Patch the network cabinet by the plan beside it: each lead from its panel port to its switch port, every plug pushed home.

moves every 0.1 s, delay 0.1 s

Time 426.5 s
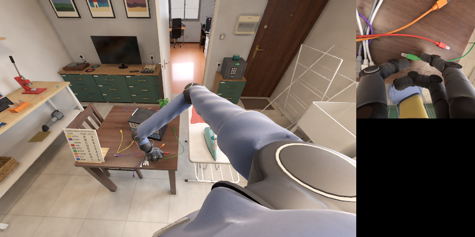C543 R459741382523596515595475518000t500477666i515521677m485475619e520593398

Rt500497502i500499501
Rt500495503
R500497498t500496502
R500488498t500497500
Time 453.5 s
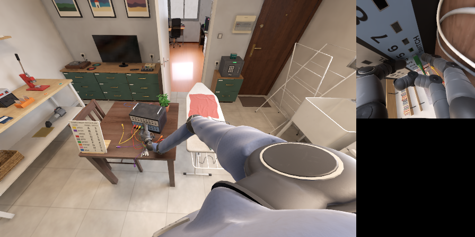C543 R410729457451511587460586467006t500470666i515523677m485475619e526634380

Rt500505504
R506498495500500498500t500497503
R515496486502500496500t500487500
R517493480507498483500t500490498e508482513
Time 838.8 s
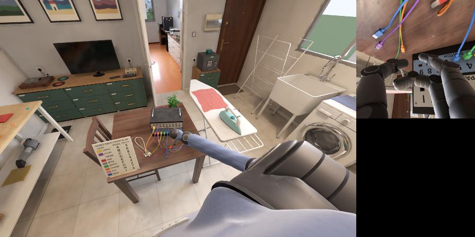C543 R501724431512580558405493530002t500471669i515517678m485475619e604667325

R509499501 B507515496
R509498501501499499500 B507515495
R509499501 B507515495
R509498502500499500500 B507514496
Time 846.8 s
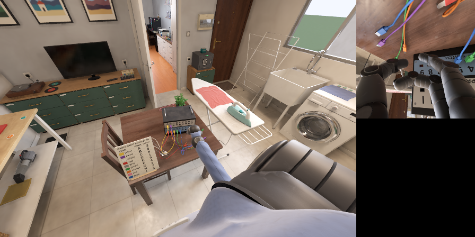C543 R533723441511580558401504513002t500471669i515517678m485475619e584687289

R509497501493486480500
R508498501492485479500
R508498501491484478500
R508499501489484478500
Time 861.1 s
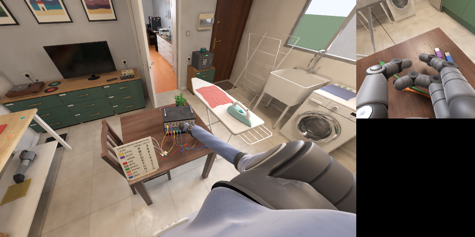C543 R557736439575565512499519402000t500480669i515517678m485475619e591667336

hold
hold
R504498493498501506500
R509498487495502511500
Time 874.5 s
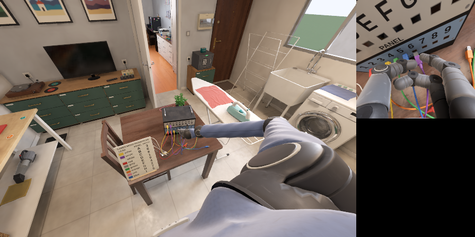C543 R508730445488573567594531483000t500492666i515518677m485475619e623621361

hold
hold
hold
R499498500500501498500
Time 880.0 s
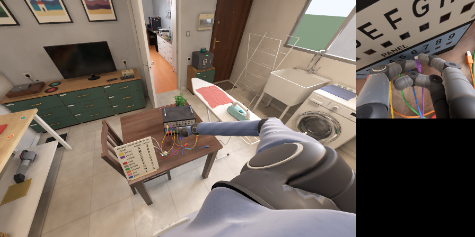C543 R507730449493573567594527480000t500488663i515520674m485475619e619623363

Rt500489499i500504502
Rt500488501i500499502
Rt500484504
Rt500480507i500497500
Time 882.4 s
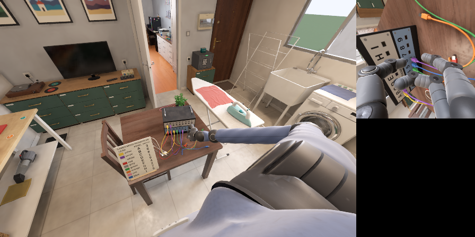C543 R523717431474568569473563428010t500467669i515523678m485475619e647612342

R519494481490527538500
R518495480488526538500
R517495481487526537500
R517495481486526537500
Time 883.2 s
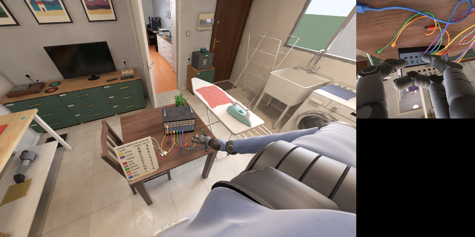C543 R535715418457558569411462476009t500467669i515523678m485475619e659602330

R485515509481523538500
R484514511480522538500
R484514510479521537500e490534484
R483513511478521537500
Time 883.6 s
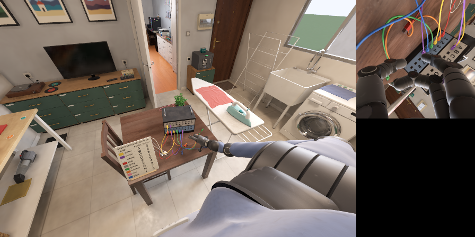C543 R528722422449553568444420520009t500467669i515523678m485475619e656617322

R484513511478520536500
R484514510477519536500
R484514511475519537500
R484514511474518536500e479538482
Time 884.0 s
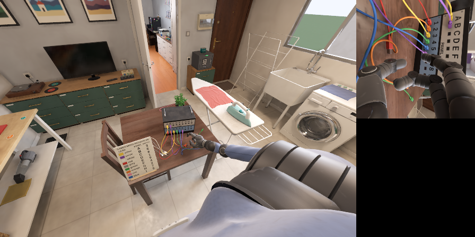C543 R521728428442547566501419558009t500467669i515523678m485475619e649635313

R484513511474517535500e477536484
R485512510475516533500e476535484
R490508505483511522500e483524489
R496502501493504509500
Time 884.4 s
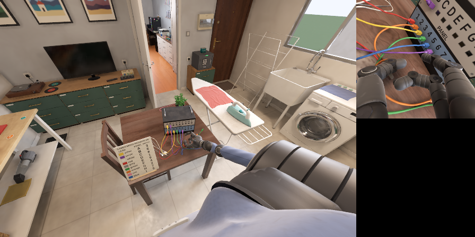C543 R515734432436542564545453576009t500467669i515523678m485475619e640648307

hold
R500498499
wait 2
Rt500502500i500513500m500504510
Rt500503501i500513501m500507513
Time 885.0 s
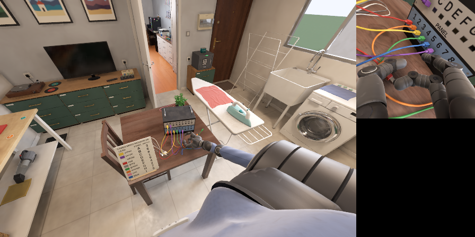C543 R515734432436542564546454576010t500467669i515523678m485475620e640648307

Rt500504501i500514501m500507513
Ri500514500m500508512
Rt500501500i500511499m500509512
Rm500510512
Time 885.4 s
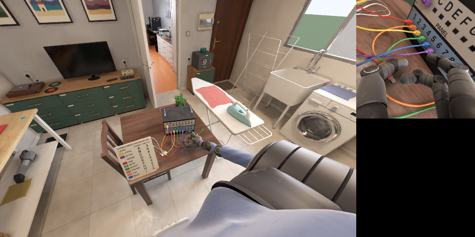C543 R515734432436542564546454576019t500471670i515541679m485483636e640648307

Ri500504500m500511512
Rt500501499m500512511
Rm500512510
Rt500501499m500513510
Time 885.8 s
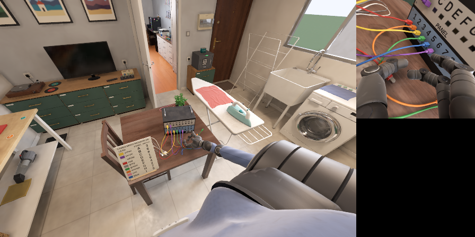C543 R515734432436542564546454576028t500471669i515547678m485496650e640648307

Rt500501499m500514509
Rm500515509
Rt500501499m500493502
Rm500507506
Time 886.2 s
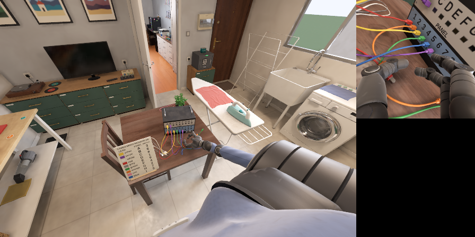C543 R515734432436542564546454576035t500472668i515547678m485512662e640648307

Rm500516507
Rt500496503m500516507
Rt500490508m500517506
Rt500491507m500515505
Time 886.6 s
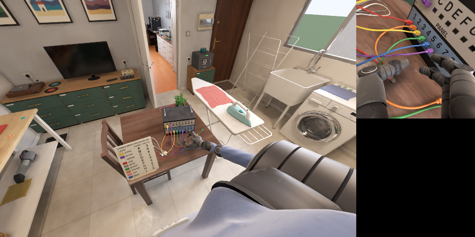C543 R515734432436542564546454576042t500470669i515547678m485523669e640648307

Rt500492505m500514504
Rm500510504
Rm500508503
Rm500506503
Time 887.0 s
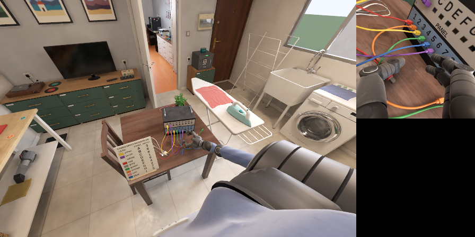C543 R515734432436542564546454576059t500461676i515547678m485539675e640648307

Rm500506503
Rm500505502
hold
Rt500511501
Rt500514501
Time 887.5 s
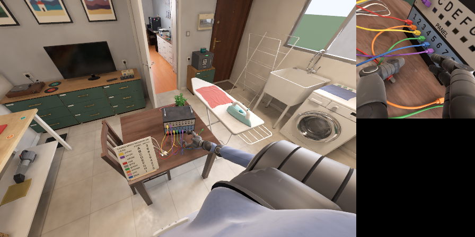C543 R515734432436542564546454576061t500463676i515547678m485546678e640648307

Rt500514501
Rt500513500
hold
hold
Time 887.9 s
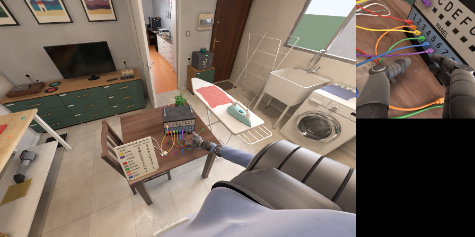C543 R515734432436542564546454576044t500480677i515547678m485546678e640648307

hold
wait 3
R494497501
R488495503500501501500
R484494504
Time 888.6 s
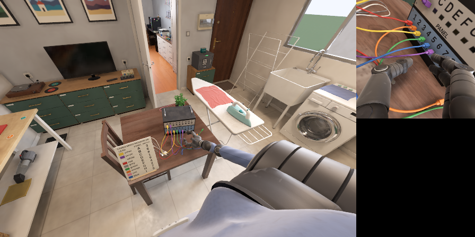C543 R513733433436541564547454576042t500482677i515547678m485546678e638650307

R485494503
R487498501
R489503498
R490505497
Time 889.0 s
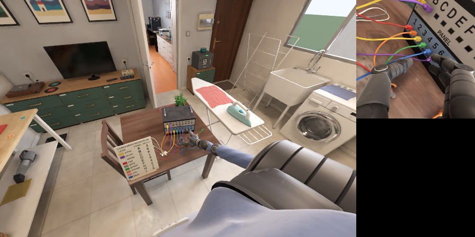C543 R507733434436541565547455576042t500482677i515547678m485546678e635653308

R491505498
R494503500
R497501502
R499499504
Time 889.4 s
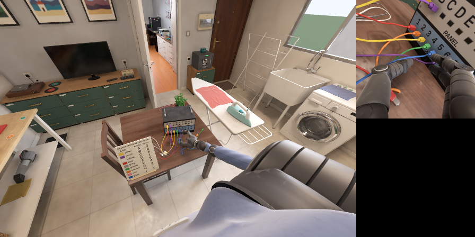C543 R505735434436541565547455576042t500482677i515547678m485546678e632655308

R499498504
R500497504
R500498503m500503501
R499498504m500506502
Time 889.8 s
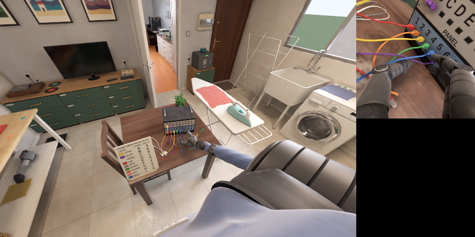C543 R505735436436541565547455576040t500482677i515547678m485543677e632655309

R499498504m500510502
R499498505m500512502
R498498506m500516501
R498498507m500519501
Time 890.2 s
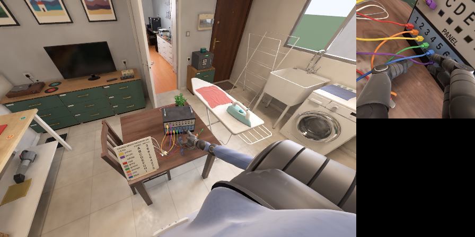C543 R505735437436541565548454575039t500482677i515547678m485541678e631656310

R499498508
Rm500519501
R499497508m500519501
R500497502m500498500
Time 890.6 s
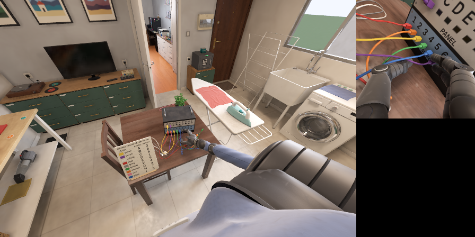C543 R505735439436541565547454575048t500482677i515547678m485558679e630656311

R500496499m500490500
R499496498m500489500
R498498498m500492500
R497500499m500490499
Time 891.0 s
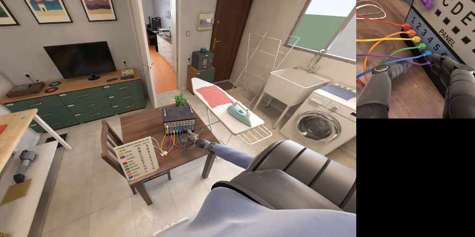C543 R505734439436541565547454575045t500482677i515547678m485552679e631655311

R497501499m500486498
R498501498m500484498
R499501498m500485498
R500500498i500499500m500489499
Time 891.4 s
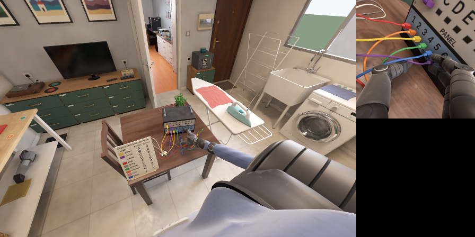C543 R505735439436541565547454575040t500482677i515547678m485543677e630656311

Ri500498499m500493500
R500499498m500498501
R499499498m500503502
Rm500508502
hold
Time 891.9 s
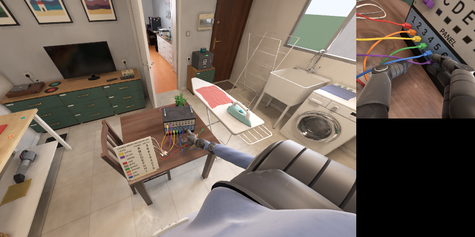C543 R505735439436541565547454575040t500482677i515547678m485543678e630656311

hold
Ri500499501m500501499
R499499498i500498501m500499497
R500499492i500497501m500499497
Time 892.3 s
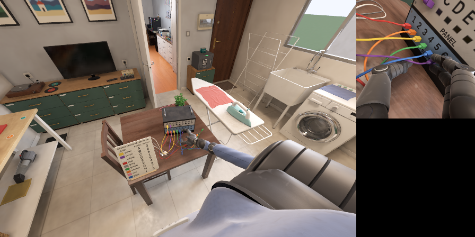C543 R505735439436541565547454575043t500482677i515548678m485548678e630656311

R502498485i500496501m500498497e507495496
R510493486i500494500m500498499
R517487492m500499501
R521491493i500499499m500501502
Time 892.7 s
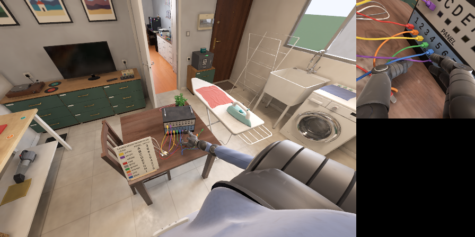C543 R509733434436541565547454576040t500482677i515543679m485546676e635652308

R521498492i500503500
R514501493i500504500
R505499497i500503500
hold
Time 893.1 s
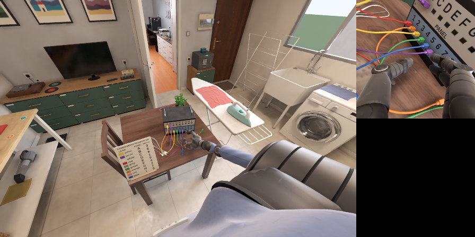C543 R514733432436541565547455576042t500482677i515546678m485547678e639649306

R500499499
hold
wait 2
R494497500
R487496502
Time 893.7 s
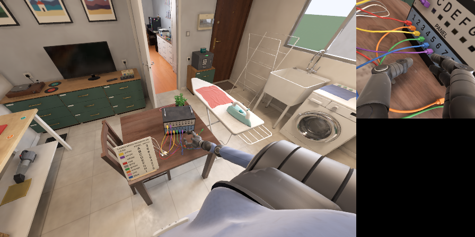C543 R514733432436541565547455576042t500482677i515546678m485547678e639650307

R484496503
R485496503
R488499501
R490503498
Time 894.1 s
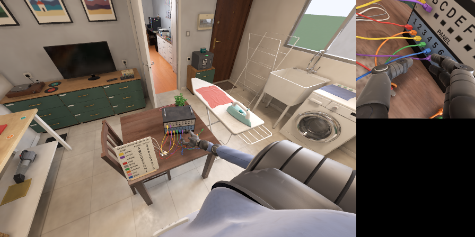C543 R508733434436541565547455576042t500482677i515546678m485547678e635653308

R490506497
R490506498
R494503500
R498500502
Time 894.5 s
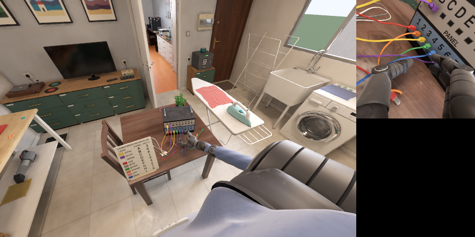C543 R504735434436541565547455576042t500482677i515546678m485547678e632656308

R499498504
R499498504
R499498504
R500498504m500502502
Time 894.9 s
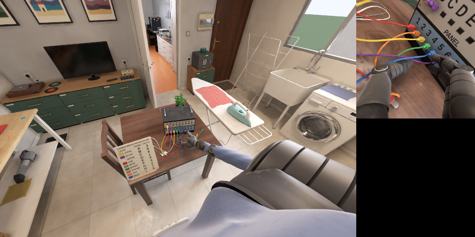C543 R504736435436541565547455576041t500482677i515546678m485544677e631656309

R500497505m500505502e500497508
R501497505m500506502
R500497506i500502500m500509502
R500498506i500504500m500514501
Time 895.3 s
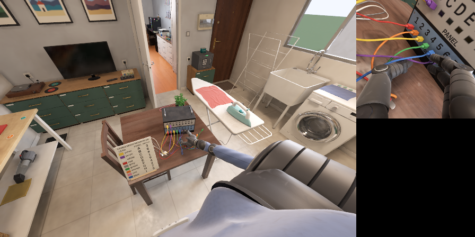C543 R505735437436541565547455575038t500482677i515544678m485541678e631655310

R500498506i500507500m500519501
R500499507i500509500
R500498508i500512500
R500497508
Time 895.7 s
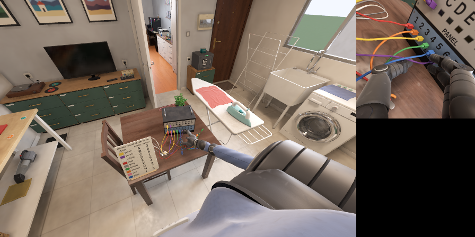C543 R505735439436541565548454575046t500482677i515549678m485553679e631655311

R499498504500499499500i500498500m500494499
R499496500
hold
R498496498m500495500
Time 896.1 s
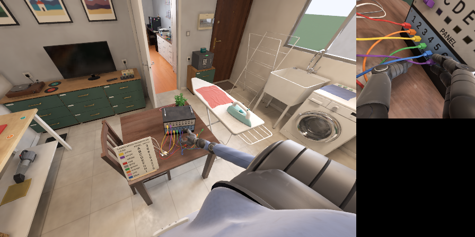C543 R505735439436541565547454575044t500482677i515548678m485549678e631655311

R498499498m500495499
R498500499m500494499
R499501499m500494499
R500500499m500500501
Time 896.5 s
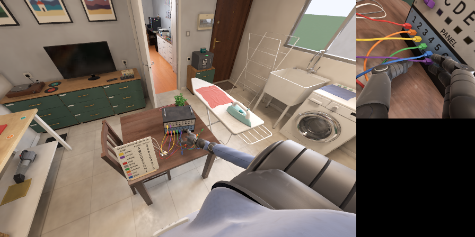C543 R504735439436541565547454575041t500482677i515547678m485543677e630655312

R501499499m500503501
hold
R501498499
R500497499
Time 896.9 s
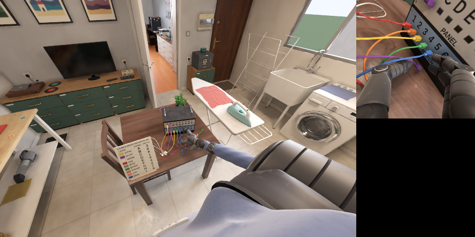C543 R505736439436541565547454576042t500482677i515547678m485546678e630655312

hold
hold
hold
R501499491
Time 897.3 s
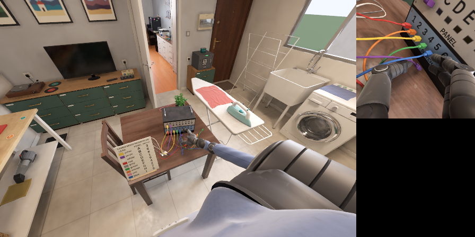C543 R505735439436541565547454576042t500482677i515547678m485546678e630655312

R503498483
R510492484
R517487491
R521492493
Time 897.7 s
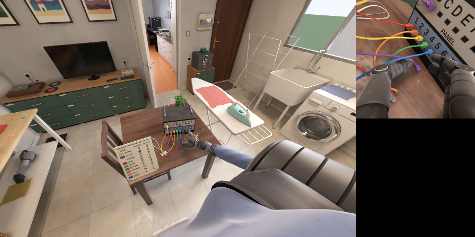C543 R509733434436541565547454575042t500482677i515547678m485546678e636652308

R520499492
R513501493
R505499497
R501499498
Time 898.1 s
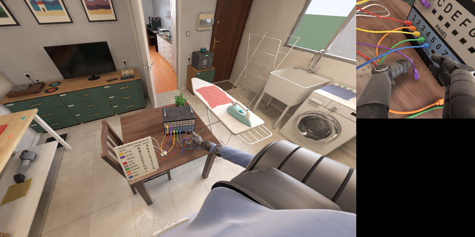C543 R515733432436541565547454576042t500482677i515547678m485546678e639649306

hold
hold
hold
hold
